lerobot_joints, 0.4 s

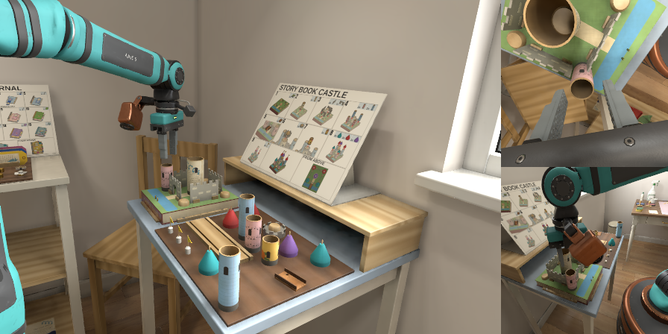R joints -54 -4 106 0 77 -92, 384 451 157, 0 0 -100, -55 -84 0, 45. Camera 335 -547 415, 28 91 -29, 96 -28 4
{"j1.pos": -54.4, "j2.pos": -3.8, "j3.pos": 106.2, "j4.pos": -0.2, "j5.pos": 77.2, "j6.pos": -92.2, "grip.pos": 41}

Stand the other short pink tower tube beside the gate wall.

{"j1.pos": -43.8, "j2.pos": -8.0, "j3.pos": 107.6, "j4.pos": -0.2, "j5.pos": 80.1, "j6.pos": -99.7, "grip.pos": 45}
